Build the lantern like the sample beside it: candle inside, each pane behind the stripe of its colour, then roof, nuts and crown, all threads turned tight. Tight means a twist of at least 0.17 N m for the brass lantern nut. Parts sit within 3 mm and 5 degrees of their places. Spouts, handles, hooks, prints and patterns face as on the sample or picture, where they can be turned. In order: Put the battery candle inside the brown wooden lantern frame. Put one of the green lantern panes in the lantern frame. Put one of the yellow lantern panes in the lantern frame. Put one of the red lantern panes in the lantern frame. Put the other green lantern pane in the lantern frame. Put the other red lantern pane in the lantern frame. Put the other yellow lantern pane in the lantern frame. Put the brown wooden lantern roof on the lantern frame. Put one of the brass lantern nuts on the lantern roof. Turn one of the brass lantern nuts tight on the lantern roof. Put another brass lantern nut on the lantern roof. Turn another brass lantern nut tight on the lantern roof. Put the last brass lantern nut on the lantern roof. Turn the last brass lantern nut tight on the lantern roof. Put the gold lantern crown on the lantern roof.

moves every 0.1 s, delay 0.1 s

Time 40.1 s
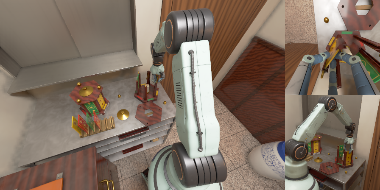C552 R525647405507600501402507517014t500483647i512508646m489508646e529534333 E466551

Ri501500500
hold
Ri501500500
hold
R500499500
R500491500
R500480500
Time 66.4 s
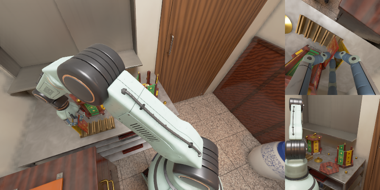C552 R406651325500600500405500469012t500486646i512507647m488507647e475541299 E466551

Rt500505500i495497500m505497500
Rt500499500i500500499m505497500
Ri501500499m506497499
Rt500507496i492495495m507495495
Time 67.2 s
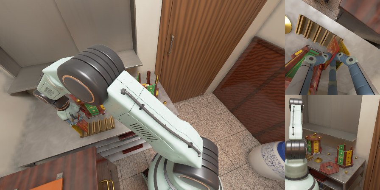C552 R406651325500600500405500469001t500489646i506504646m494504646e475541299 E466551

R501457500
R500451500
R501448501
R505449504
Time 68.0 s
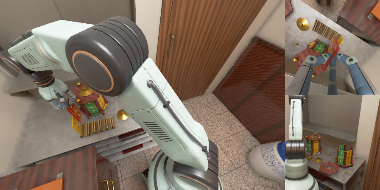C552 R411611329500600500406500467000t500489646i506504646m495504646e489527296 E466551

R538488532500495499500
R539495532501495499500
R540498533501494499500
R540499533500494499500
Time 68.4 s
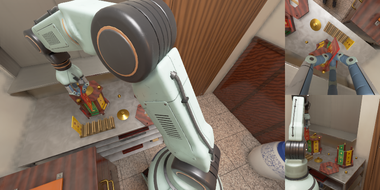C552 R426605342500600501408500460000t500489646i506504646m495504646e499522298 E466551

R540499534500495499500
R540499533501495499500
R540500532501494499500
R540499533501494500500
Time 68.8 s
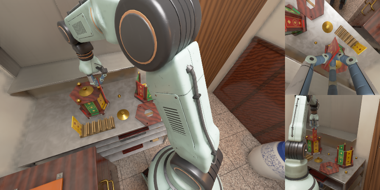C552 R442604355500600501412501453000t500489646i506504646m495504646e507519301 E466551

R540499533501495499500
R540499534501495499500
R540499534500494499500
R539499533500494499500
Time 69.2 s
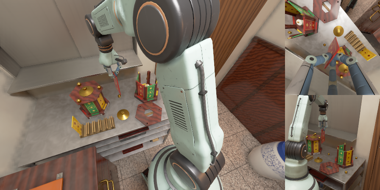C552 R462604372501600502416501445000t500489646i506504646m495504646e513518305 E466551

R539499533501495499500
R541499533501495499500
R540499533501494499500
R539500533501494499500
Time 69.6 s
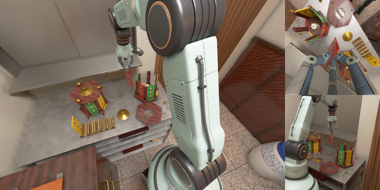C552 R479603387501600502422502438000t500489646i506504646m495504646e518520311 E466551

R539500533501495499500
R540499533500495499500
R540499533500494500500
R541499534501494500500
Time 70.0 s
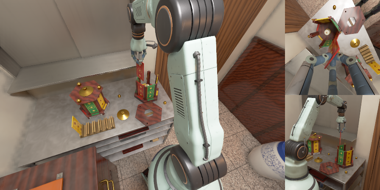C552 R496603402502600502427503432000t500489646i506504646m495504646e522524319 E466551

R540499534501495499500
R538499532501495499500
R534501529501495499500
R522508518
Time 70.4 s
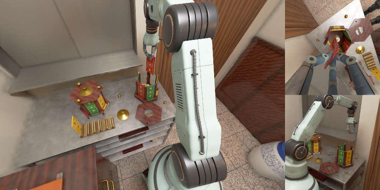C552 R514603416502600503433503426000t500489646i506504646m495504646e528530329 E466551

R509513507
R501509501
hold
hold
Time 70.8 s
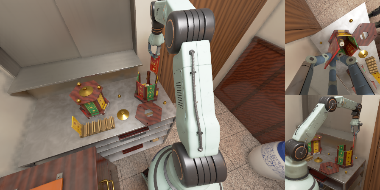C552 R520607421502600503435504424000t500489646i506504646m495504646e530534334 E466551

R500500500
hold
hold
R500501500499499500500
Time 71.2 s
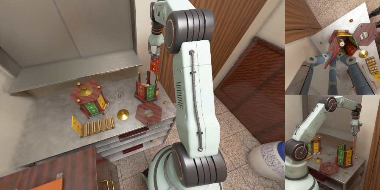C552 R519607421502600503435504424000t500489646i506504646m495504646e530534333 E466551

R500503499498497500500
R499505499497497501500
R499505500498498501500
R500505500
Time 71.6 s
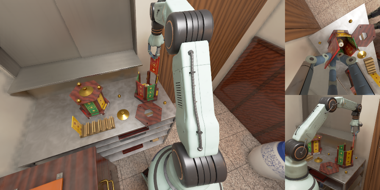C552 R519608421502600501437502422000t500489646i506504646m495504646e530535335 E466551

R500505500
R500505500
R500505500
R500504500
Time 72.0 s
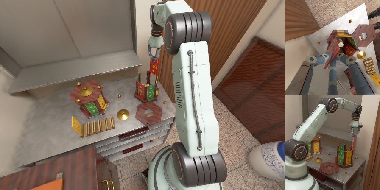C552 R519610421502600500438501422000t500489646i506504646m495504646e530536335 E466551

hold
hold
hold
R500508500
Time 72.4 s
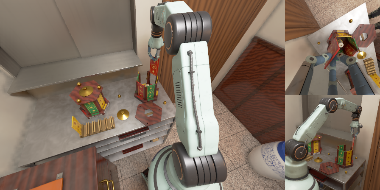C552 R519611421502600500438501422000t500489646i506504646m495504646e530536335 E466551

R500517500
R500527500
R500534500
R500537500
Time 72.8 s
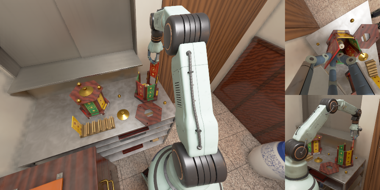C552 R519620421502600500438501422000t500489646i506504646m495504646e529537337 E466551

R500537500
R500538500
R500536500
R500531500
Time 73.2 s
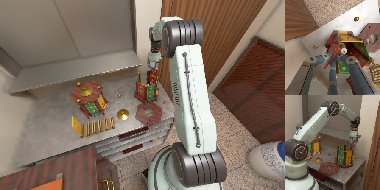C552 R519637421502600500438501422000t500489646i506504646m495504646e529541340 E466551

R500523500
R500516500
R501510500t500511495i487492492m512492492
R501505500t500504498i495497497m504497497
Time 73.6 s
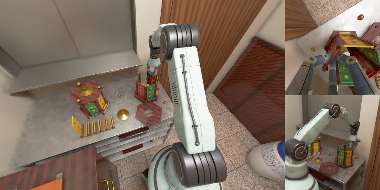C552 R519646421502600500438501422000t500489646i506504646m494504646e528545343 E466551

Rt500499500i501500500m499500500
Rt500497500i503501500m498501500
R500501500t500495500i504502500m496502500
Rt500494500i507503500m493503500
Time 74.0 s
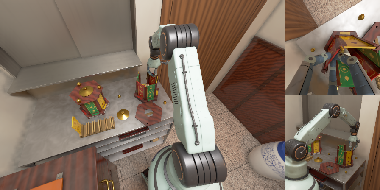C552 R519647421502600500438501422004t500487647i507506646m493505647e528546343 E466551

R500500500t500497500i508503501m493503500
Ri505501501m496502500
Rt500501500i502500500
hold
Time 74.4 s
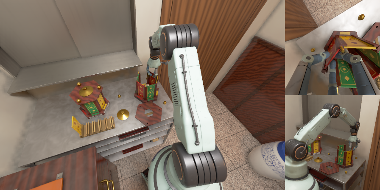C552 R519647421502600500438501422017t500483647i514508647m486508647e528546343 E466551

hold
R500489500
R499476499
R495462495
R488456490500501500500
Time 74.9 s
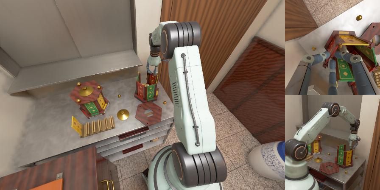C552 R519642421502600500438501422017t500483647i514508646m486509647e528543342 E466551

R478461483499503500500
R469472475499505500500
R462486470500505500500
R459497467500505500500
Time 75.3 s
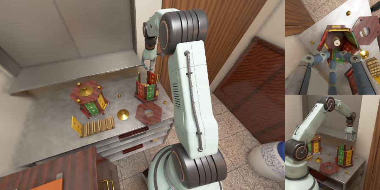C552 R508625412501600500434501425017t500483647i514508646m486508647e525534333 E466551

R458504466499506500500
R459506467499506500500
R459506467500506501500
R458506466500506501500
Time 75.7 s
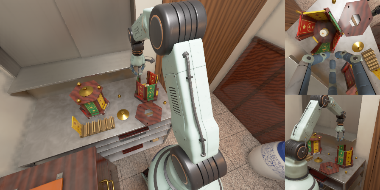C552 R490627397502600500428501431017t500483647i514508646m486509647e519528324 E466551

R459506467500505500500
R459507467499505500500t500499500i501501500m499500500
R459507467499506501500
R459506467500506501500
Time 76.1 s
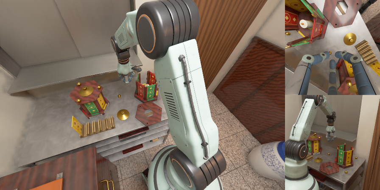C552 R472629382502600500422501437018t500483647i515508646m485509647e512526317 E466551

R459506467500506501500
R458507466500505501500
R458507467500505500500
R459506467499506500500
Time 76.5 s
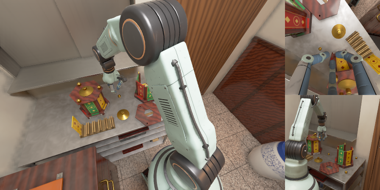C552 R454632367501600501417501444019t500482647i515509646m485509647e505525312 E466551

R458506467499506501500
R459507467500506501500
R460507467500505501500
R459506467500505501500
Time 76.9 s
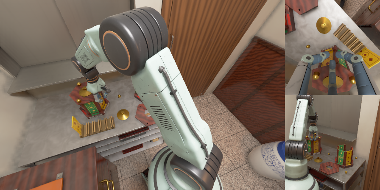C552 R438635354501600500413501451019t500482647i515509646m485509647e496528308 E466551

R459506467500506500500
R458507467500506500500t500499500m499501500
R458507467499506501500
R459506467499505501500
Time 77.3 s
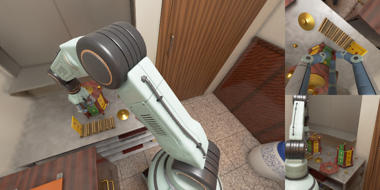C552 R420638340501600501409502459019t500482647i515509646m485509647e486532303 E466551

R460506467500505501500
R462507469500505501500
R473509478500504501500
R484511488
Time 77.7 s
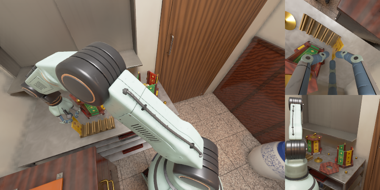C552 R401641324501600500406501467020t500482647i515509646m484509647e476539298 E466551

R493507495
hold
hold
hold
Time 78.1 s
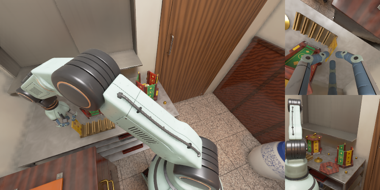C552 R398643322500600500405500468020t500482647i515509646m484509647e472542297 E466551

R500509502500501500500
R500517503499502500500t500505500i496498500m504497500
R500520503
R499516502t500506500i496498500m505497500
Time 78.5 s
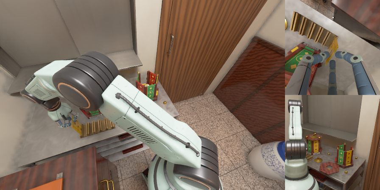C552 R398647322500600500405500469019t500483647i515509646m485509647e471544298 E466551

R500510500t500506500i496498500m505497500
Rt500505500i496498500m505497500
Rt500500499i496497500m505497499
Ri501500500m506496499
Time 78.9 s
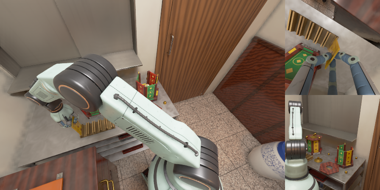C552 R398652323500600499405500470007t500489647i510507647m490506648e470546298 E466551

Rt500504499i499498499m502498499
Rt500510497i492495496m508495495
R500498500t500515493i486491491m514491490
R500491500t500516491i483489488m517488487
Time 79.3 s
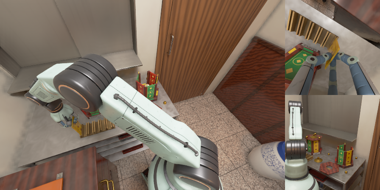C552 R398652323500600499405500470002t500490647i507506646m494506647e470546298 E466551

R500481500i485490489
R500468500
R500456500i486490490m515488489
R500448500
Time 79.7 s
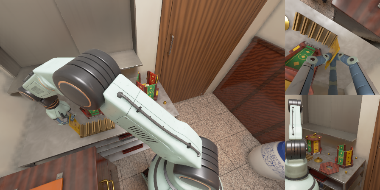C552 R398641323500600499405500470001t500491647i506505645m495505646e472543297 E466551

R500446500
R501447501
R502447502500501500500
R506448507500503500500
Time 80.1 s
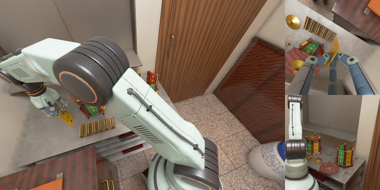C552 R399618323500600500405500470001t500491647i506505645m495505646e478536295 E466551

R513452513500506499500
R522461521500509499500
R530471528500512499500
R535483534499515500500
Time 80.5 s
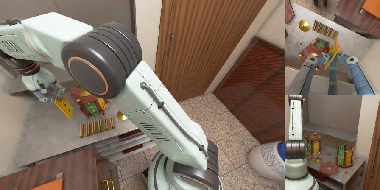C552 R406599330500600500402500480001t500491647i506505645m495505646e484530296 E466551

R537493537499516500500
R539498538500516499500
R539500537500516499500t500515491m514488489
R538501537500516499500
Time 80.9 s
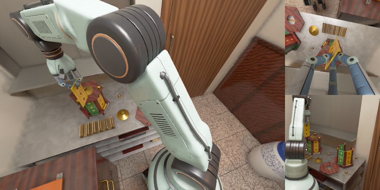C552 R420596344500600499400500501001t500491647i506505645m495505646e494525300 E466551

R539501538500517499500
R539500538500517499500
R538500537500516499500
R537501536500515499500
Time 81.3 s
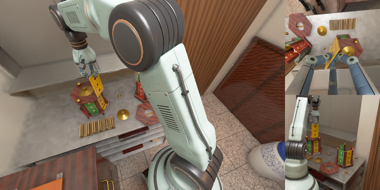C552 R439596362500600498404501529001t500491646i506505645m495505646e502523305 E466551

R538501537500516499500
R539501538500517499500i487489490m513487489
R538501537500516499500
R539501537500516499500
